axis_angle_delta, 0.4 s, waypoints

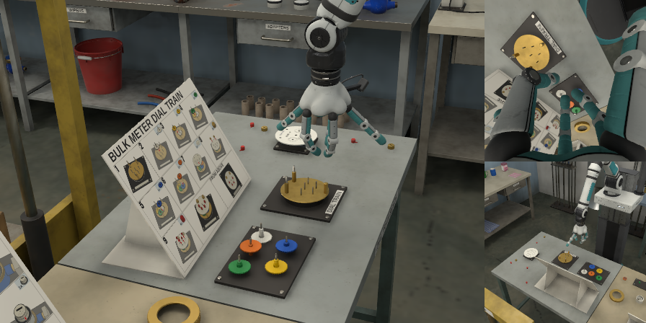R 516 -18 197, -1 -1 -100, 0 100 -1, 28, tips 0 -29 147, 113 -37 129, 11 15 147, -11 15 147, -113 -37 129. Base. Camera 148 1213 852, 37 -80 -47, -92 -40 -4

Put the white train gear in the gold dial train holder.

position: 0.7 1.2 -3.4; rotation: 0.60 -0.80 -0.07 0.5; gripper: 1.2; thumb: 0.0 1.2 -0.3; index: -0.1 0.0 0.1; middle: -0.6 -0.8 -0.4; ring: 0.6 -0.8 -0.4; little: 0.1 0.0 0.1
